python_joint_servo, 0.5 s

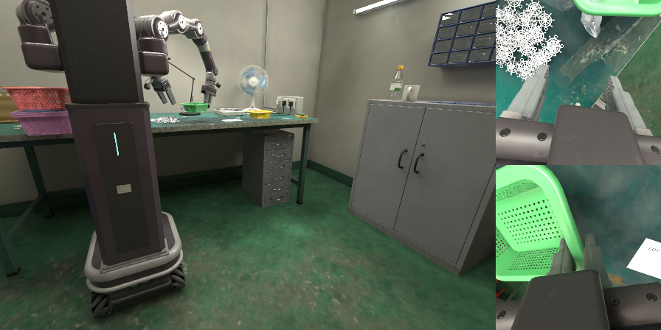R joints 48 67 8 68 5 52 -81, 369 -509 847, -12 23 -96, 48 -83 -26, 17. L joints -63 38 42 74 45 0 -45, 295 -265 881, 21 -39 -90, -89 -46 -1, 70. Torso joints 769. Base. Camera -1108 -65 963, 84 -43 -32, -45 -89 2
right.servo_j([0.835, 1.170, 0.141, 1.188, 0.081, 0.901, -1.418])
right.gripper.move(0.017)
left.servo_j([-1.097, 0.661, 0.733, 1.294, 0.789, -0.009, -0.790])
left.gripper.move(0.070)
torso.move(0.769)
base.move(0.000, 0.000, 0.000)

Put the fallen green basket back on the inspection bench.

right.servo_j([0.823, 1.200, 0.136, 1.160, 0.077, 0.905, -1.418])
right.gripper.move(0.009)
